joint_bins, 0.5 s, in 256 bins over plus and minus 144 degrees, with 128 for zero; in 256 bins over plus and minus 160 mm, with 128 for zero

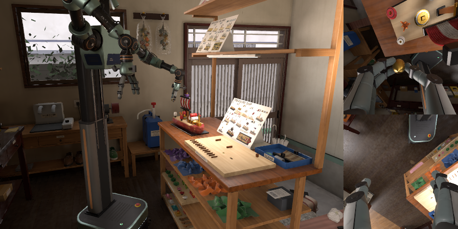R joints -28 137 122 116 -42 -58, 411 -360 423, 0 0 -100, 0 100 0, 126, tips 0 -75 146, 12 74 147, -12 74 147. L joints -22 71 94 70 -84 120, 294 550 233, -25 1 -97, 41 -90 -12, 15, tips 0 14 145, 12 -18 146, -12 -17 146. Torso joints 941. Base. Camera 1013 -1340 593, -35 91 -24, 93 36 -1

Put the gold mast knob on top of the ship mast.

128 128 128 128 128 128 255 128 128 128 128 128 128 128 128 128 144 124 133 126 115 155 1 128 128 128 128 128 128 128 128 128 128 128 128 128
